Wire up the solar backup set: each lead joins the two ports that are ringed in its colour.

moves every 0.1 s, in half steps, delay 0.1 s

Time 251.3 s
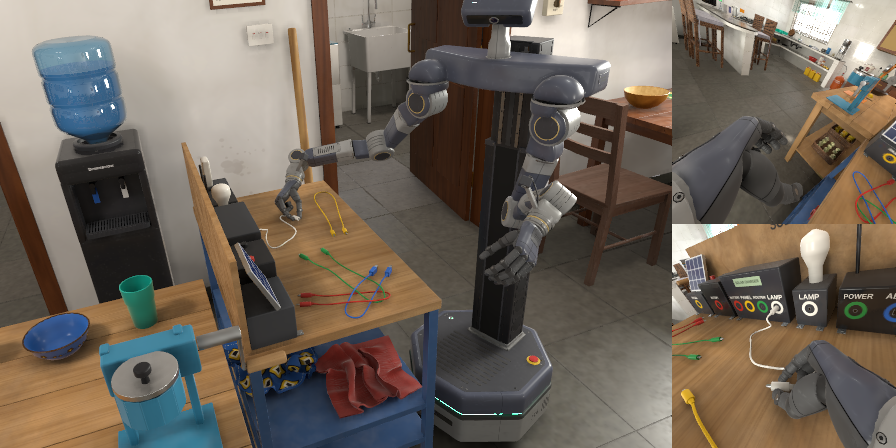C528 R452701654541567438416500445002t516535623i516559624m507545563r490543556l478542551e528659707 L577667513418557504504500600060t515491625i521416626m504415625r488415622l472413609e625682602

R504500499500482500500t500502500i500499500
Rt500499500i500501500
Rt500498500i500502500
Rt500497500i500503500
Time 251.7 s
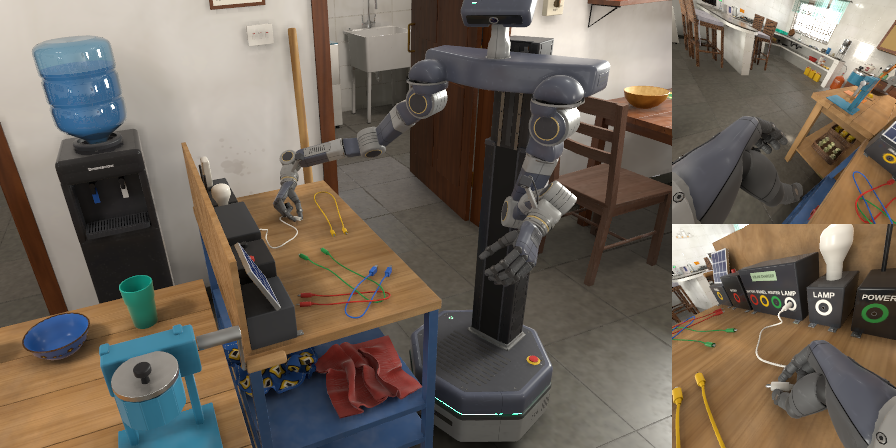C528 R453701655549567444425500434003t516534624i516560625m507545563r490543556l478542551e522656705 L577667513418557504504500600060t515491625i521416626m504415625r488415622l472413609e625682602

hold
R502498501t500496500m500499503r500498502l500499502
Ri499502500m500499507r500499504l501497503
Rt499497500i499502500m500498507r501497505l501498505
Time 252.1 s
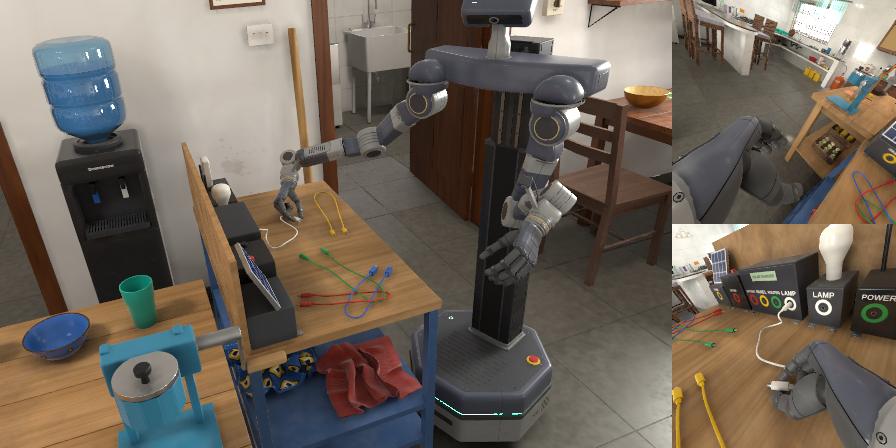C528 R453701655549567444425500434007t516531624i516563625m507544563r490542556l478541551e522656705 L577667513418557504504500600060t515491625i521416626m504415625r488415622l472413609e625682602

Ri499502500m499500504r500499506l500499503
R502496501m499500502r500500504l500500502
R504486501m500500502r500501503l500500502e502494509
R502474501t500499500m500500502r500500502e503492511
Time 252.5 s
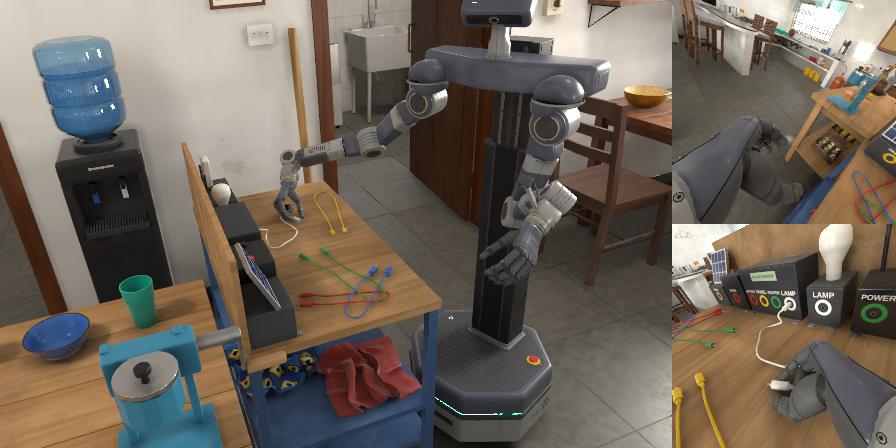C528 R453701655549567444425500434011t515528624i515566625m506543570r490540563l478539556e522656705 L577667513418557504504500600060t515491625i521416626m504415625r488415622l472413609e625682602

R494466509m500500502r500500502l501500502e496486509
R487462517m500500502e488480507
R484464521i500500501m500500502r500500501l501500502e484478504
R487470519e484480504
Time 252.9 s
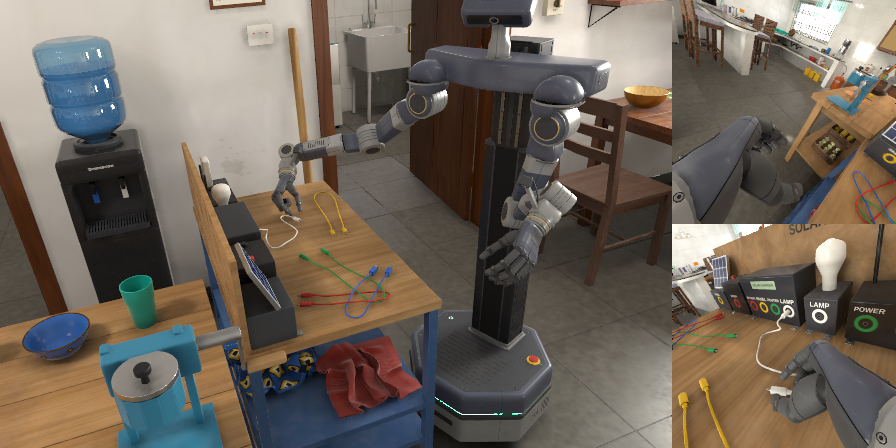C528 R451695657549567444424500434011t515528624i515566625m506543572r490541565l479539558e521653707 L577667513418557504504500600060t515491625i521416626m504415625r488415622l472413609e625682602

R493482513m500501502l500500501e489486501
R499492504
hold
hold
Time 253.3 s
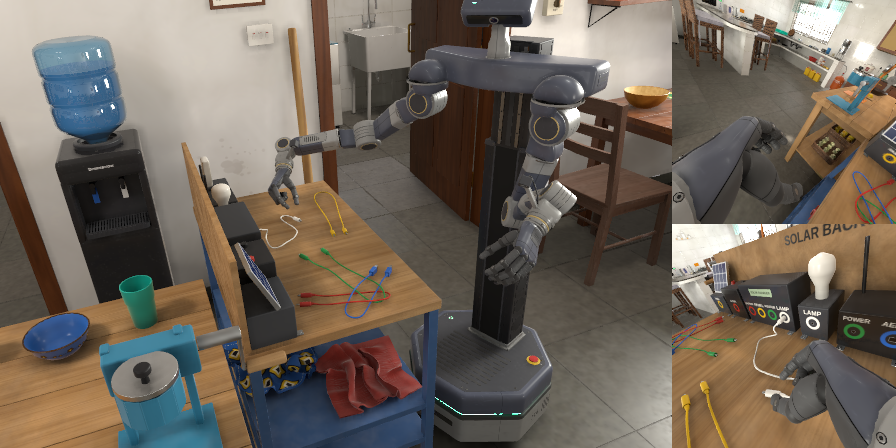C528 R449691660549567444425500434012t515528624i515566626m507543574r490540566l479539559e519650708 L577667513418557504504500600060t515491625i521416626m504415625r488415622l472413609e625682602

hold
Rt500495502i500506501
Rt500484503i499519502
Rt500471501i500531500
Rt500467498i500532497
Rt500475497i501521496
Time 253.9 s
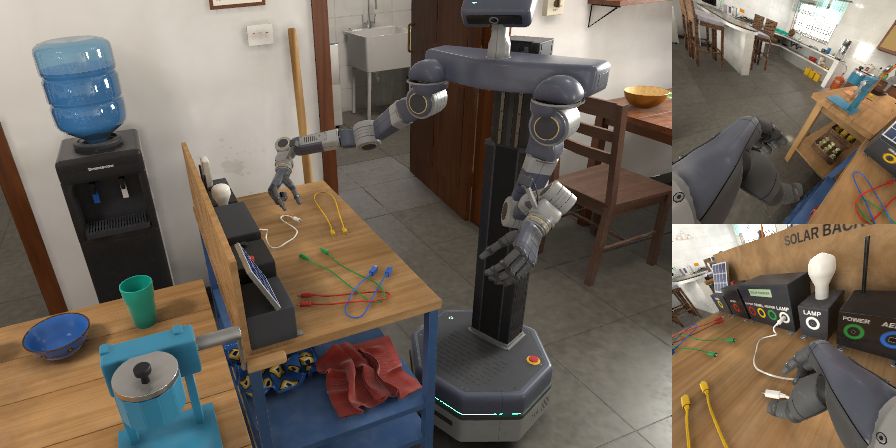C528 R449691660549567444425500434036t515513627i514585628m507544574r490540566l479539559e518650708 L577667513418557504504500600060t515491625i521416626m504415625r488415622l472413609e625682602

hold
hold
hold
R502496499503500503500t500503501i500497501
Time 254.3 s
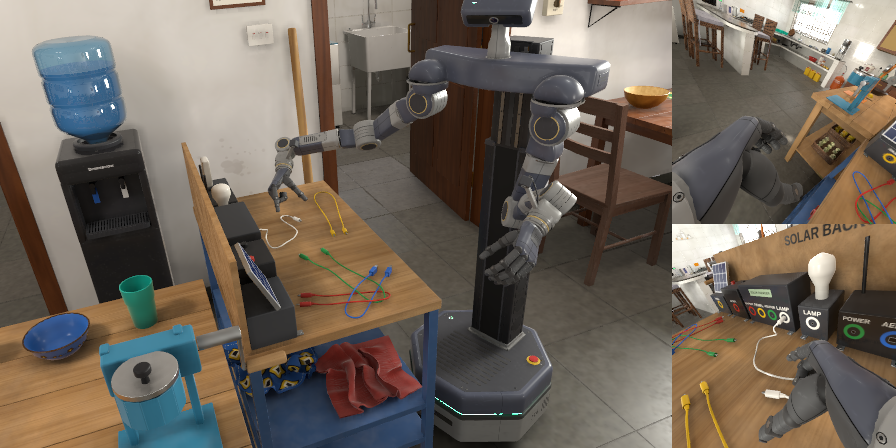C528 R449691660549567444425500434071t515488623i515605624m507544574r490540566l479539559e519650708 L577667513418557504504500600060t515491625i521416626m504415625r488415622l472413609e625682602

R502492499505500505500t500511501i500489501
R502490499506500508500i500488501
R502490499508498508500t500512500i500486496
R502490501510498509500t500509496i500487489
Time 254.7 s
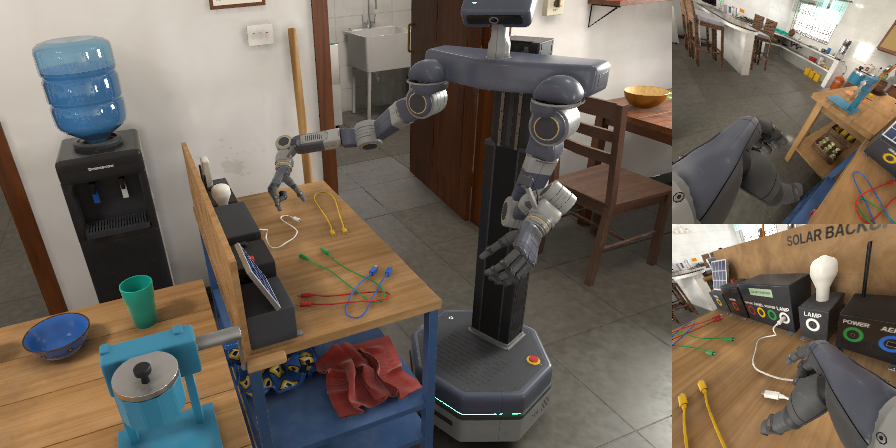C528 R449690659547570446425500434057t515497625i515595625m507544574r490540566l479539559e520650709 L577667513418557504504500600060t515491625i521416626m504415625r488415622l472413609e625682602

R502490499512500509500t500511489i500486483
R502494499512500511500t501512483i501489487
R501498498512498511500t501509486i501490493
R501502498512498511500t501512491i501490498
